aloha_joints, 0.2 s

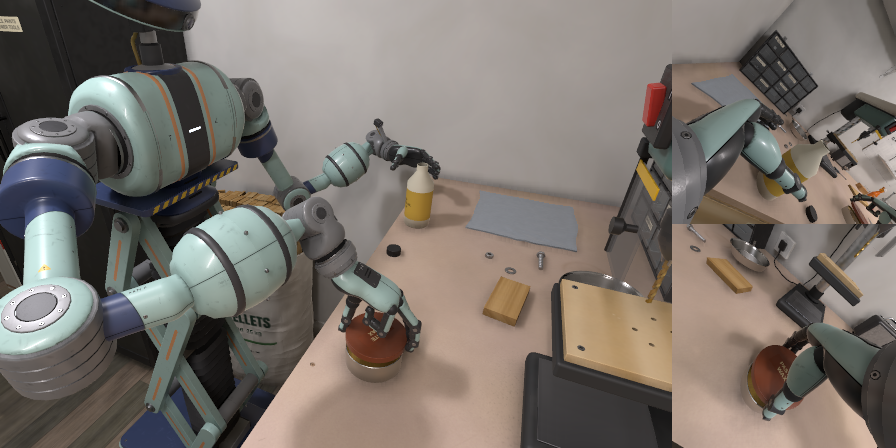R joints 74 42 -79 116 -137 80 -113, 555 -128 63, 2 -2 -100, 99 10 2, 95, tips 15 -7 125, 24 102 125, 6 103 126, -10 43 56. L joints 6 21 51 99 92 -84 25, 461 450 126, 34 -93 -11, -94 -34 -1, 96, tips 15 12 123, 21 -106 124, 4 -106 125, -13 -107 122. Torso joints 481. Camera 694 -588 529, -36 79 -49, 91 41 0
[0.109, 0.373, 0.885, 1.728, 1.602, -1.474, 0.445, 1.00, 0.015, 0.012, 0.123, 0.021, -0.106, 0.124, 0.004, -0.106, 0.125, -0.013, -0.107, 0.122, 1.286, 0.740, -1.387, 2.018, -2.395, 1.394, -1.965, 0.99, 0.015, -0.007, 0.125, 0.024, 0.102, 0.125, 0.006, 0.103, 0.126, -0.010, 0.043, 0.056, 0.481]

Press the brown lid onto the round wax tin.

[0.109, 0.373, 0.885, 1.728, 1.602, -1.474, 0.445, 1.00, 0.015, 0.012, 0.123, 0.021, -0.106, 0.124, 0.004, -0.106, 0.125, -0.013, -0.107, 0.122, 1.273, 0.738, -1.396, 2.020, -2.419, 1.387, -1.956, 0.83, 0.016, 0.011, 0.127, 0.023, 0.088, 0.128, 0.006, 0.098, 0.126, -0.010, 0.043, 0.056, 0.481]
